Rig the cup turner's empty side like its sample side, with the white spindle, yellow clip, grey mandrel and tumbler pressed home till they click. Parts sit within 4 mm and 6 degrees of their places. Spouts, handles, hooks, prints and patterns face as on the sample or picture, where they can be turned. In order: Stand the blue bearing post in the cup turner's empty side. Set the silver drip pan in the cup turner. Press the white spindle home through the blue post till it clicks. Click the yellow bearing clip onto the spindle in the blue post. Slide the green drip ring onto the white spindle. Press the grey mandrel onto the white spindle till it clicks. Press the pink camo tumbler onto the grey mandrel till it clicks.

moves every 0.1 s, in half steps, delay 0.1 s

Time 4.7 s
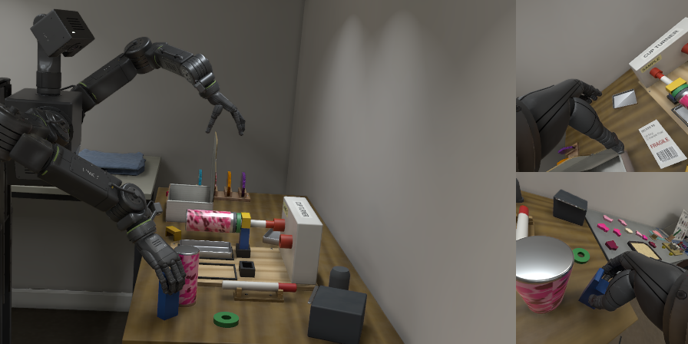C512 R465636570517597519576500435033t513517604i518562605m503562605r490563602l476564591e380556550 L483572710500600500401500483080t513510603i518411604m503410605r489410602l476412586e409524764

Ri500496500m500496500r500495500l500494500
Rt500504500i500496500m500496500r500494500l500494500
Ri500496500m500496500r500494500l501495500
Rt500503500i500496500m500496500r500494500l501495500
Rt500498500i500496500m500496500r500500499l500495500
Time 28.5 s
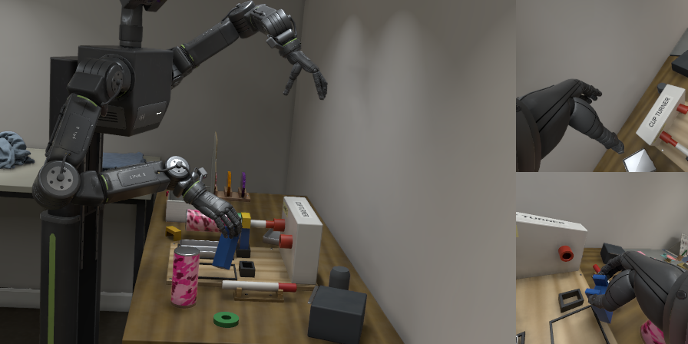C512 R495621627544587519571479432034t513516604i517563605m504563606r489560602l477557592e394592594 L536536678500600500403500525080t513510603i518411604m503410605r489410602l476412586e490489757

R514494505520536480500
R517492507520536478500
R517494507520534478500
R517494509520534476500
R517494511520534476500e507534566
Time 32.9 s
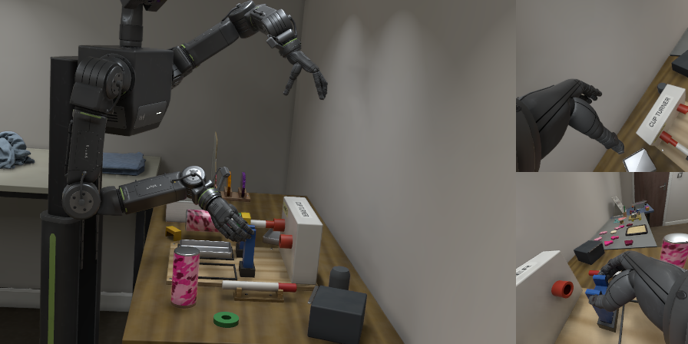C512 R506622634581558505507499400034t512516604i517562605m504563606r489560602l477557592e397611634 L536536678500600500403500525080t513510603i518411604m503410605r489410602l476412586e490489757

R498512500
R498510500
R498510500
R498510500
R498512500
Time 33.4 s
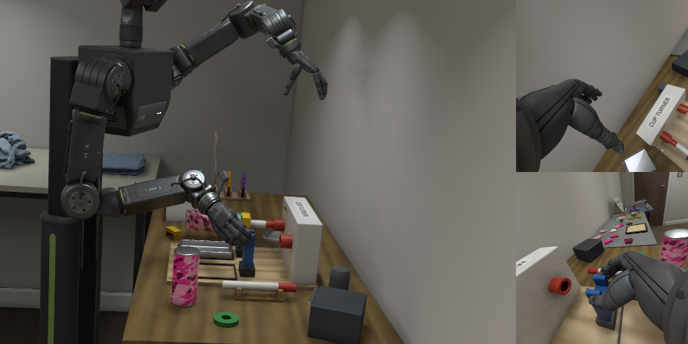C512 R506625634581558505507499400034t512516604i517562605m504563606r489560602l477557592e397611633 L536536678500600500403500525080t513510603i518411604m503410605r489410602l476412586e490489757

R498512500
R498510500
Rt504537485r500498501
hold
R498500500
hold
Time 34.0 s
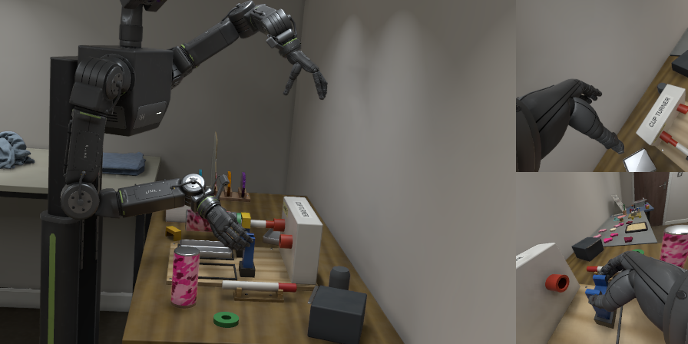C512 R506628634581558505507499400034t512516604i517562605m504563606r489560602l477557592e397611634 L536536678500600500403500525080t513510603i518411604m503410605r489410602l476412586e490489757

Rr501497500
Lt500501500i500499500
Lt500506498i500493497m500496498r500498499
Lt499513493i500486492m500490494r500492496l500496497
Lt500517489i500482488m500485490r500489493l499492495
Lt499514489i500485488m500484489r500483488l498486488
Lt499508492m500489492l498485486
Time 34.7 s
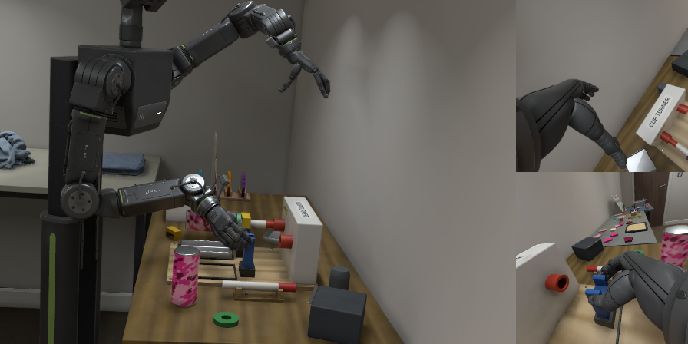C512 R506628634581558505507499400034t513516604i518562605m504563606r489560602l477557592e397611634 L536536678500600500403500525080t512526595i518397597m503398597r489401597l476408583e490489757

Lm500494495r500491493
Ll499495494
Lt502501499
Rt501520495i500488497m500492497r500498500 L498504504t502495504i500507505m500506505r500507505l501504505
Rt501500500i500499500m500499500r500499500 L497514508t501490509i500511509m500511509r500511508l502506507
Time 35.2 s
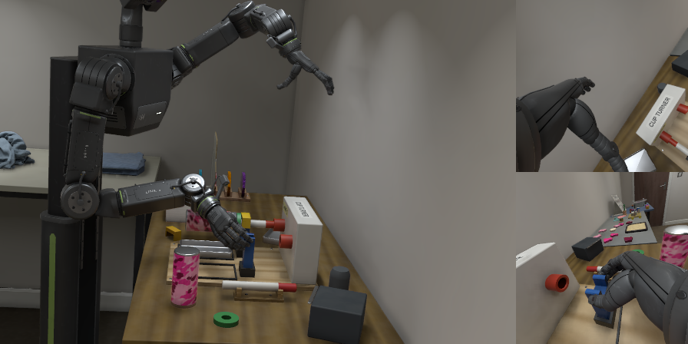C512 R506628634581558505507499400034t513516604i518562605m504563606r489560602l477557592e397611634 L536536678500600500403500525080t512531589i518390590m503390591r489389588l474395570e490489757

Rt500499500i500501500m500501500r500501500l500501500 L497534518t500493507i500502501m500501500r500505504l501504505
Rt500499500i500502500m500502500r500503500l500502500 L498560530t500486507i500507503m500503500r500503503l501504504
Rt500499500i500502500m500502500r500504500l500503500 L502584544t500503498i500504503m500504503r500503502l501503503
Rt500498500i500502500m500503500r500504500l500504500 L500600552t500503497i500502502m500503503r500503502e513536541
R494496500t500492499i500507500m500507499r500508500l500513500 L500608556t500503498i500501501m500503503e513538541
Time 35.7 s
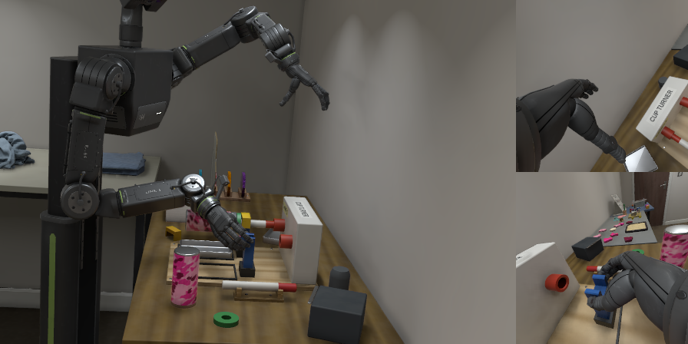C512 R506628634581558505507499400040t513513605i518565606m504565606r489562602l477559592e397611634 L536546683500600500403500525080t513519598i518400597m503397596r489398595l476402578e492492762

R488492501t500489500i500512500m500512500r500512500l500516499 L498610554e513542539
R476482498m500509500r500511500l500513498 L496612554t500498501e515548539
R460472497t500496500i500504499m500503499 L496614552500502500500t500491504i500506503m500504501e515552535
R441464489e443492509 L496614552t501478508i500513505m500508502e517568539
R424462472e424484500 L494614553t500499501i500499500m500500501e517582543
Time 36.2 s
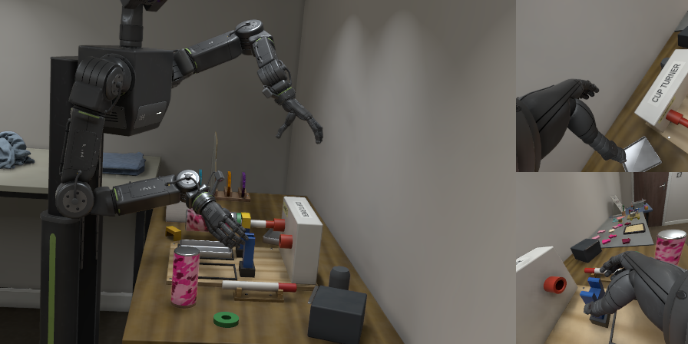C512 R501624633581558505507499400061t513502604i518576605m504576605r489576602l477577591e393611633 L536573696500600500403500526080t513516599i518404600m503402600r489400596l476403578e495502771

R427472460498494506500 L494614551t500508497m500496499e515594543
R446486452493486515500 L494614551e509596541
R470498454490476523500 L494616547e505586534
R489502457486470525500 L494616545500502500500i500499499e499584534
R495502464484468527500 L492618545e495584533
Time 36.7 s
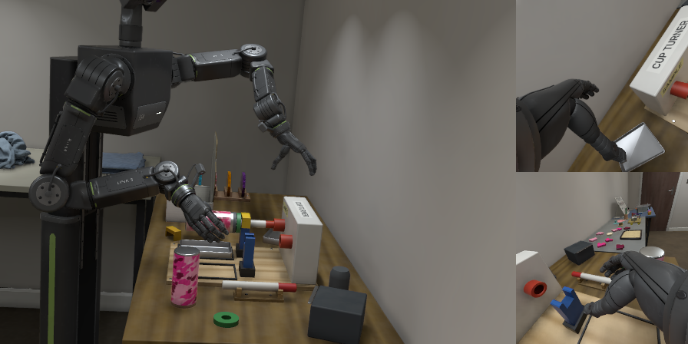C512 R489620625574566510517496401061t513502604i518576605m504575605r489576602l476577591e380606625 L536599707500600500404500526080t513520598i518401599m503400599r489400596l476403578e498522780

R499502468484466527500 L490616545t500501500
R502502472484466525500 L489618543
R504500474486464525500 L489618541
R506500473486464523500 L491614533
R506500475486462523500 L492604527e499558490
